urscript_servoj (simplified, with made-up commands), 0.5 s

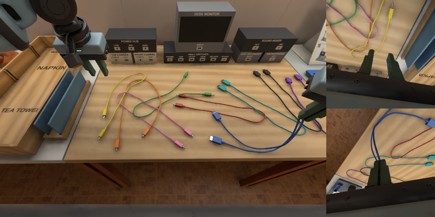R joints 137 76 -89 133 91 -99 91, 403 -350 148, 17 -12 -98, 57 82 0, 2. L joints 135 41 -95 100 90 -86 58, 571 204 146, 22 0 -98, 0 100 0, 30. Torso joints 337. Base. Head 0 53. Camera 211 0 429, 60 0 -80, 0 -100 0
right: servoj([2.3869, 1.3180, -1.5515, 2.3141, 1.5960, -1.7355, 1.5936])
right: rq_move(250)
left: servoj([2.3635, 0.7203, -1.6505, 1.7367, 1.5730, -1.5017, 1.0125])
left: rq_move(185)
set_torso([0.337])
set_base([0.000, 0.000, 0.0000])
set_head([0.0015, 0.9242])

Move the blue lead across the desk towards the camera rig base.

right: servoj([2.1873, 1.5591, -1.6474, 2.2726, 1.3587, -1.5115, 1.3334])
right: rq_move(255)
set_base([0.000, 0.000, 0.0001])
set_head([0.0015, 0.9221])
